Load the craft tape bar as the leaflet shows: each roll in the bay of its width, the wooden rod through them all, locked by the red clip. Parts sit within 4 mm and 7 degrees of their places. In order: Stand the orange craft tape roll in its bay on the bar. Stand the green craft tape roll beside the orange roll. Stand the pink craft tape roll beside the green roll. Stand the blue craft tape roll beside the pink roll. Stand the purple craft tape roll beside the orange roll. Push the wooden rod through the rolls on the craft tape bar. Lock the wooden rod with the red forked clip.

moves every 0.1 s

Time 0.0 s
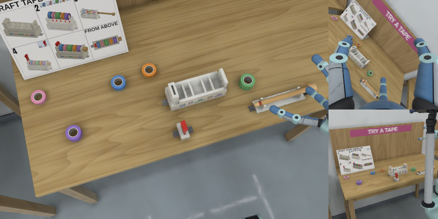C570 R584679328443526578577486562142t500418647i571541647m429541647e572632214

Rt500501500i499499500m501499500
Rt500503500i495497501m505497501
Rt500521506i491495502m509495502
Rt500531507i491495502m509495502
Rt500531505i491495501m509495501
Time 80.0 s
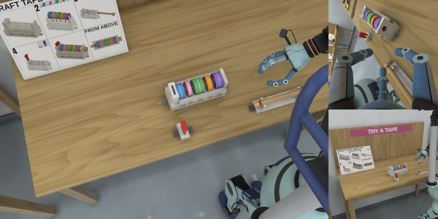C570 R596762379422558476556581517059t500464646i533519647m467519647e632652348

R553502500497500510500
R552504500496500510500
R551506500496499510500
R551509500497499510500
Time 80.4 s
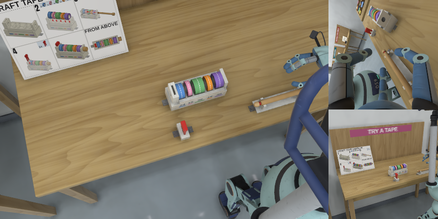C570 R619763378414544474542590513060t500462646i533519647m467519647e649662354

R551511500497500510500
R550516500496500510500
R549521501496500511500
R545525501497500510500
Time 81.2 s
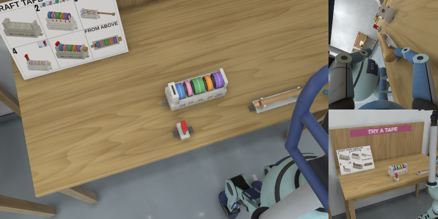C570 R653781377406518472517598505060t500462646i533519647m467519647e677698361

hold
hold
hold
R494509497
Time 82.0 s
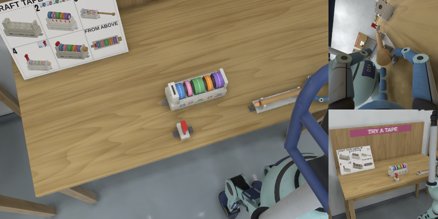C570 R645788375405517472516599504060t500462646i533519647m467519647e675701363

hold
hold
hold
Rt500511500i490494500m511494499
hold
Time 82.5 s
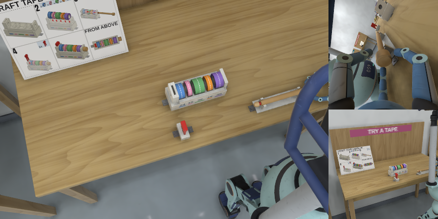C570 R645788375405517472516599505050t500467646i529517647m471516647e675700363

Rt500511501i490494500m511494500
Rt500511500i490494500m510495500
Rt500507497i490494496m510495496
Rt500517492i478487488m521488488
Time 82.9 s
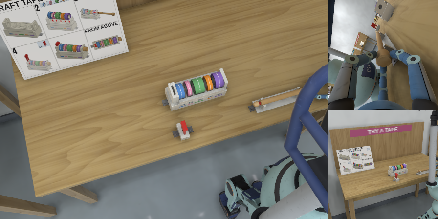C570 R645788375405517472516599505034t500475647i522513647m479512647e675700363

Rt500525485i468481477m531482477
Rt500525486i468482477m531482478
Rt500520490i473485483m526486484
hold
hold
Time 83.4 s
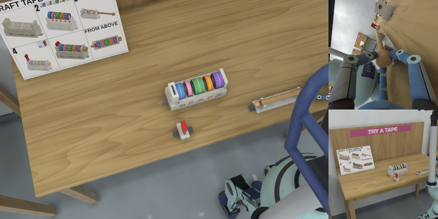C570 R645788375405517472516599504031t500477645i521512646m480511646e675700363

R500493500
R500484500500500501500
R500478499499500502500
R499477501499500503500
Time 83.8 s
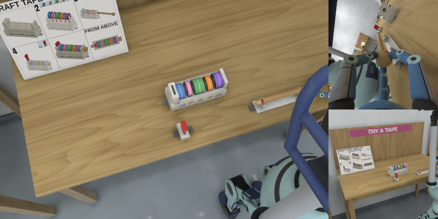C570 R645781374405515472515599504031t500477645i521512646m480511645e674696362

R492480510t500521490i471484482m527484483
R484486521t500524488i468482478m530483479
R477495531t500527485i465481474m534481475
R471501537t500528484i464480472m535480473
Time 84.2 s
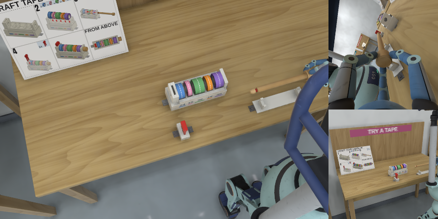C570 R637776385405514472514599504031t500477645i521512646m480511645e669693364

R469505538
R469506536i464480473
R471505528
R475503518
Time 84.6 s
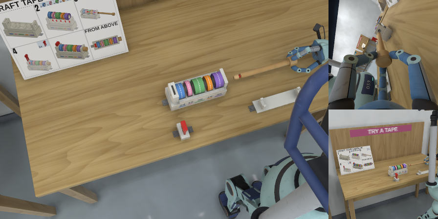C570 R624778399405514471513599504031t500477645i521512645m480511645e659699371

R485502508
hold
hold
hold
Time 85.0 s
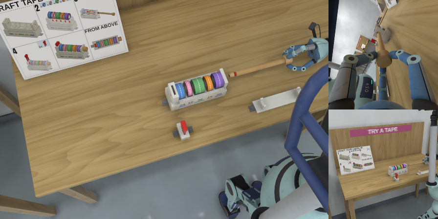C570 R622778400405514472513599504031t500477645i521512645m480511645e657699372

R494501497500500501500
R488502494
R487501494
R488500495
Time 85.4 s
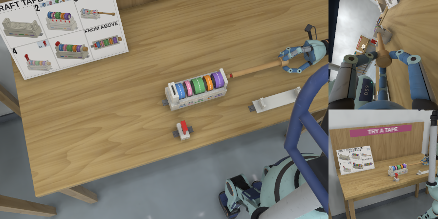C570 R617779398405513472512599504031t500477645i521512645m480511645e655698372

R488500495
R487500496
R484500495
R481500494500499501500
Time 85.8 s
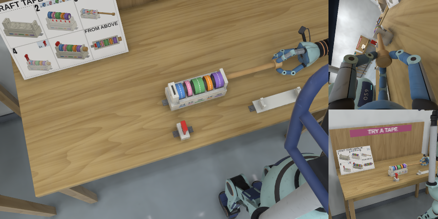C570 R611779396405513472512599504031t500477645i521512645m480511645e652696373

R477500493
R472500492500500500500m536482473
R468500490
R466500489
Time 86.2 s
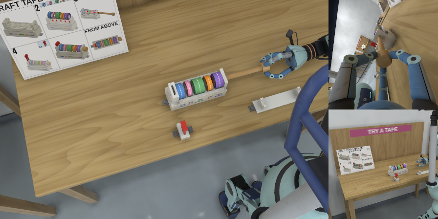C570 R598779392405513471512599504031t500477645i521512645m480511645e645693374

R464500488
R463499488
R464500489
R468500490
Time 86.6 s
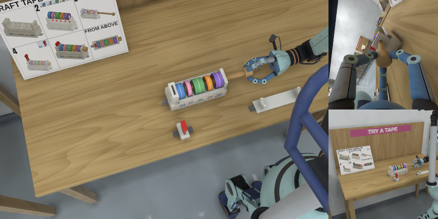C570 R582779387405513471512599504031t500477645i521512645m480511645e635690374

R480500494
Rt500525486i466482476m533482476
Rt500522489i469484480m530484481
Rt500519491i473486484m526487484
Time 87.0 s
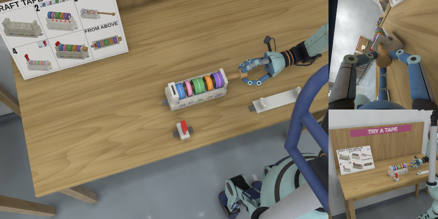C570 R579779386405512471512599504031t500477645i521512645m480511645e631689374

R499500499
R493499498
R487499496
R485499496
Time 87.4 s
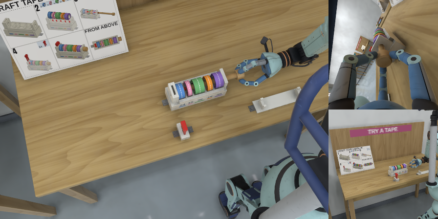C570 R575779385405513471512599504031t500477645i521512646m480511645e629689374

R486499496
R487499496
R488500496
R488500496
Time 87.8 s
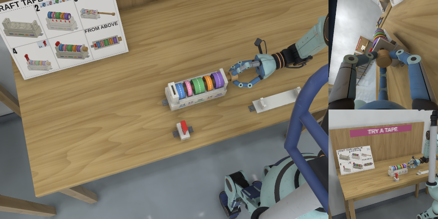C570 R569778384405513471512599504031t500477645i521512646m480511645e625688374

R488500496
R489500497
R491500497
R494500498
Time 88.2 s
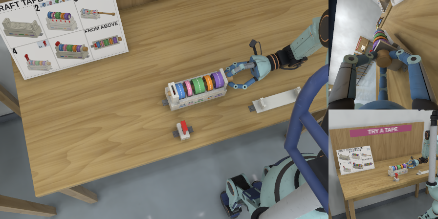C570 R565778382405513471512599504031t500477645i521512645m480511645e622687374

R496500499
Rt500521490i471485482m528485483
Rt500523488i468483478m531484479
Rt500526486i465481475m534482476
Rt500528485i463481473m535481474
Rt500521489i471485482m528485482
Rt500507497i489494496m511494496
Rt500499500i501500500m499500500
Rt500497500i503501500m498501500
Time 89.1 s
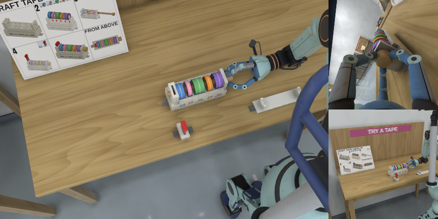C570 R565778382405513471512599504033t500476645i522513646m479512645e622687374

Rt500495500i504502500m496502500
Rt500489500i508505500m491506500
Rt500490501i508505501m491506501
Ri506504501
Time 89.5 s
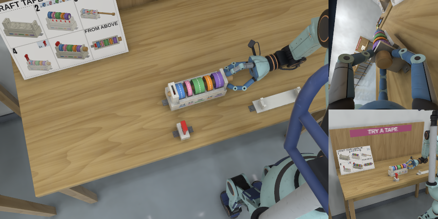C570 R564778382405512471512599504050t500466646i529516646m472516646e621687374

Rt500498501m497502501
hold
hold
R516496501500500499500t500495500i504503500m496503500
R531492500
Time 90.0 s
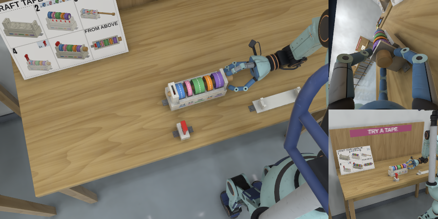C570 R566778382405513471512599504058t500463647i532519647m468518647e623687373

R532484487501500497500i504502500m496502500
R523477471502500494500
R512474460502499493500
R503474456502499492500
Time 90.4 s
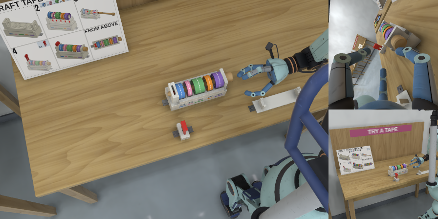C570 R577769372406520473519598506066t500459646i536520647m465520647e630673366

R489479458502499492500
R475486461502499493500
R464492466502499493500
R458496471502499493500
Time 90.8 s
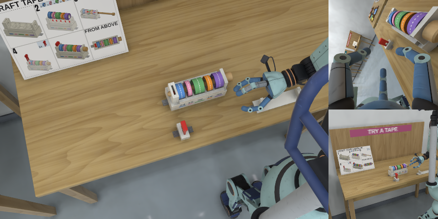C570 R567763355409532473530595509066t500459646i536520647m464520647e622658354

R456499476502499493500
R455501479502500493500
R454502480502500493500
R454503480502500493500
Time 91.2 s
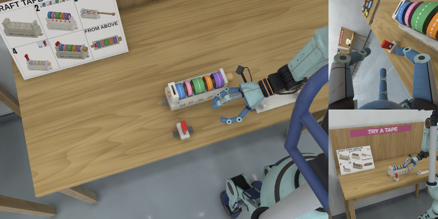C570 R547763346413542473540591512066t500459646i536520647m464520647e607652345

R454504482503500493500
R456506483502500494500
R463510486502501495500
R474513491
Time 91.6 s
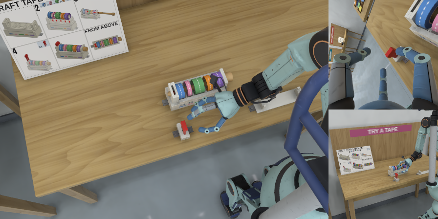C570 R529767338418551475548586515066t500459646i536520647m464520647e594650338

R486509496
R495503499500500500500
R500500500
hold
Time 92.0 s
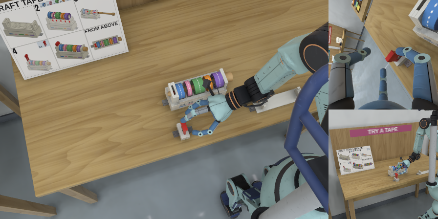C570 R525769337418551475549586515066t500459646i536520647m464520647e591652338

R499501500
R493507498
R487512496
R488514497500499499500
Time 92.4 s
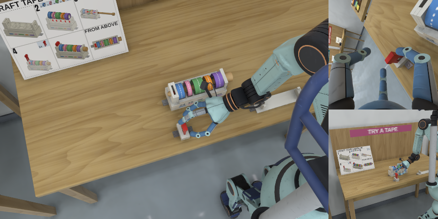C570 R523772336418551475549586515066t500459646i536520647m464520647e588654340

R492514498
R497509499
R499503500
hold
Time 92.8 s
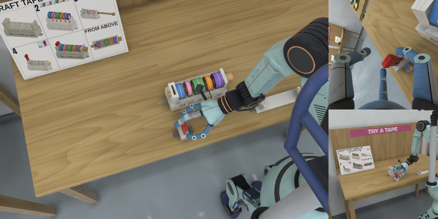C570 R520776336418552474549586515066t500459646i536520647m464520647e585657341

hold
Rt500506502i495497501m505497501
hold
Rt500507502i495497501m505497501
Rt500509500i494497500m506497500
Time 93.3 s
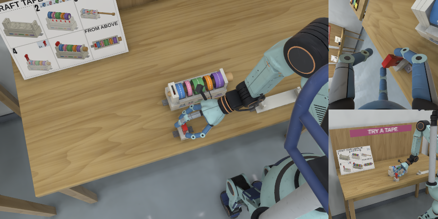C570 R520776336418552475549586515056t500465648i531518648m469518648e585657341

Rt500510499i494496500m506497500
Rt500511499i494496500m507496500
Rt500510498i494496499m506496499
Rt500507499i493496499m507496499
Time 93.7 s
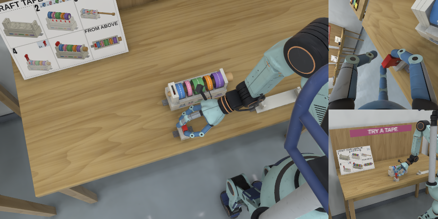C570 R520776336418552475549586515038t500477647i525514648m475514648e585657341

Ri493497498m507496498
Ri492498499m508497499
Ri491499498m509498498
Ri490499498m510499498
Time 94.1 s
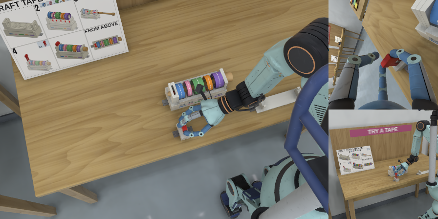C570 R520776336418552475549586515032t500481647i524512648m476512648e585657341

R500497500i488500496m512500496
R500486500i487501496m513501496
R500473500
R500460500
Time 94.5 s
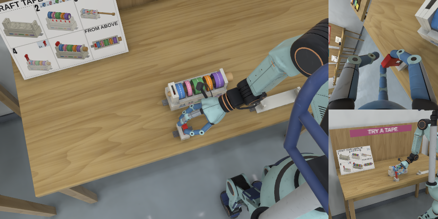C570 R520769336418552475550585515033t500481647i524514648m477513648e588652337

R499455502500500499500
R495456512501500494500
R489463524503500489500
R484476536505500485500
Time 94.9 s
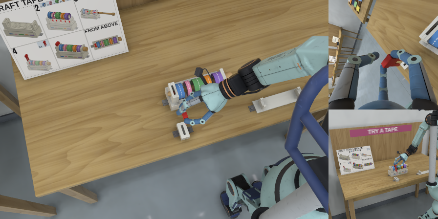C570 R518751341423559476557581517033t500481647i524515648m477514648e599640323

R481488545505500484500
R479496548505501483500
R478501544505501484500
R477506529505501489500
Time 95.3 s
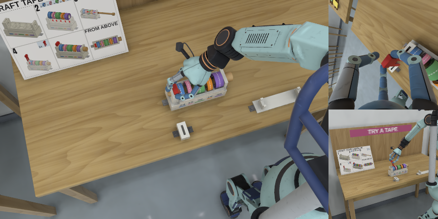C570 R510749361440578481575563522033t500481647i524515648m477514648e594643326

R478509515503501493500
R486506505
hold
hold
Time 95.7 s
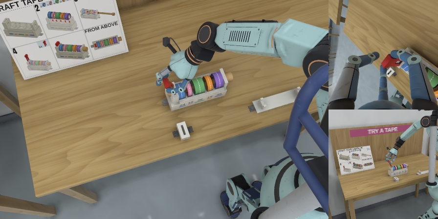C570 R504751365445582483579557523033t500481647i524515648m477514648e589646328

hold
R500505497503498500500
R500509495505497500500
R500508496
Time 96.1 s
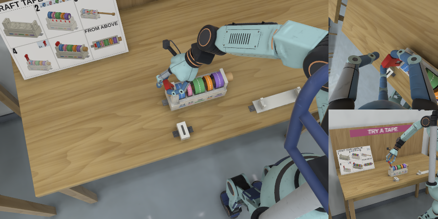C570 R504753364445582485578557527033t500481647i524515648m477514648e589646328

R500505499
hold
R501502500
R501502500
hold
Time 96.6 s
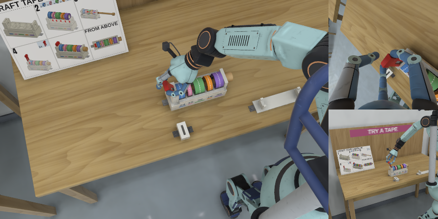C570 R504754364445582486578556528032t500481647i524513648m477512647e589647328

hold
R501500500499500502500
R501498500499500504500i489500497
R502498500497500509500
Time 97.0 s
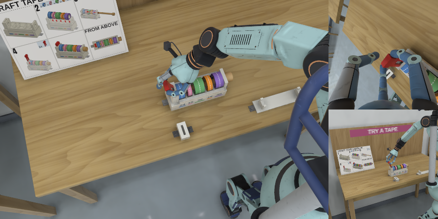C570 R504754364442580485575560527033t500481647i524514648m477513647e589646328

R504499501495500514500
R509499503495500516500
R513499504495500517500
R514500504495500517500
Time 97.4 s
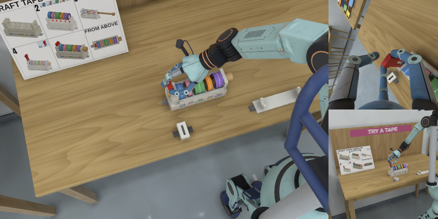C570 R508753365424562480558578522033t500481647i525514648m478514647e592648333

R513501505495500515500
R510502504497500509500
R506503502499500504500
R502502500
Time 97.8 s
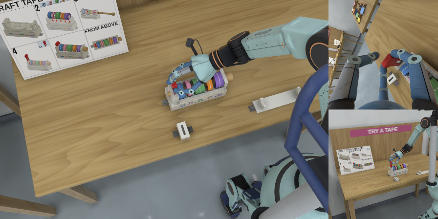C570 R512753366418552478549585520033t500481647i525514648m478514647e594650338

hold
hold
hold
R500505500
R500510500
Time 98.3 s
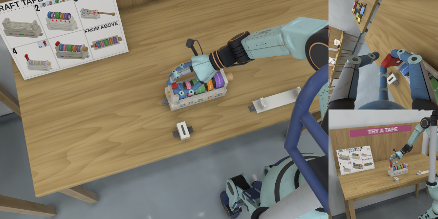C570 R512754366418552478549585520033t500481647i525514648m478514647e593651338

R500512500
R500512500
R501512500
R501513500
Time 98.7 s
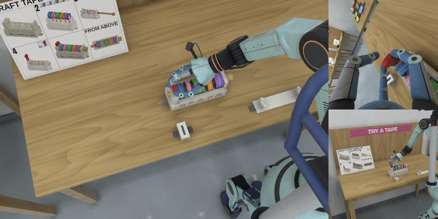C570 R512759366417552478548585520033t500481647i525514648m478514647e592654341

R500513499
R499512499
R500509499
R500507499
